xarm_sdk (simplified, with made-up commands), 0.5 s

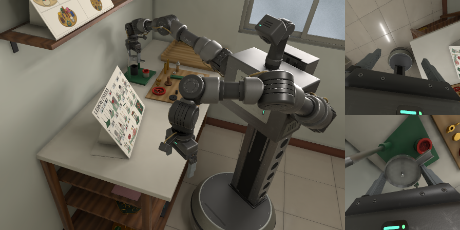R 210 -910 131, 0 0 -100, -13 99 0, 91. L 606 103 289, 0 0 -100, 0 -100 0, 110. Base. Camera 1032 587 1001, -49 -62 -62, -81 59 5
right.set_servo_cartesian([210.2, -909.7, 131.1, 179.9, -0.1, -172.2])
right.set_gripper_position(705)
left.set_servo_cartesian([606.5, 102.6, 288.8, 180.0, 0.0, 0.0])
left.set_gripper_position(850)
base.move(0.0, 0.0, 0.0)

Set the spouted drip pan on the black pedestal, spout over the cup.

right.set_servo_cartesian([209.6, -910.2, 90.9, 180.0, -0.1, -172.2])
right.set_gripper_position(628)
left.set_servo_cartesian([606.5, 102.2, 288.9, 180.0, 0.0, 0.0])
base.move(0.1, 0.0, 0.0)
